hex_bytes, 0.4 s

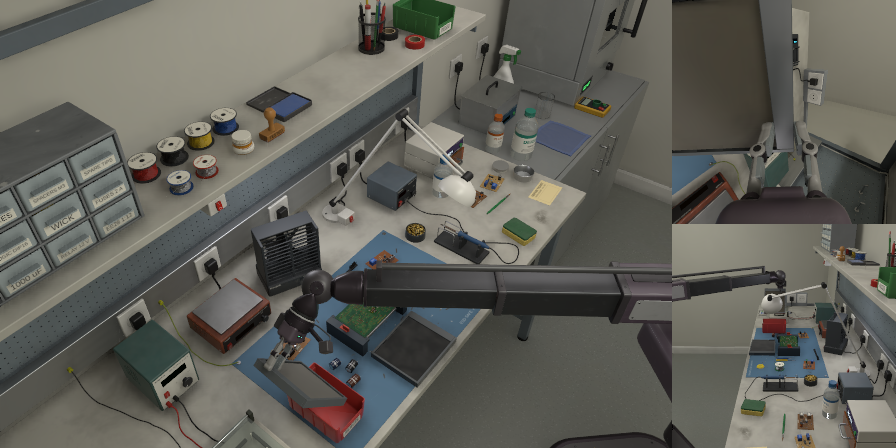R -169 1079 734, -52 64 -57, -43 -77 -48, 21. Camera 2223, -2 67 74, 100 3 0

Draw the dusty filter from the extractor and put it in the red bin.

84180983482B83E809FFF
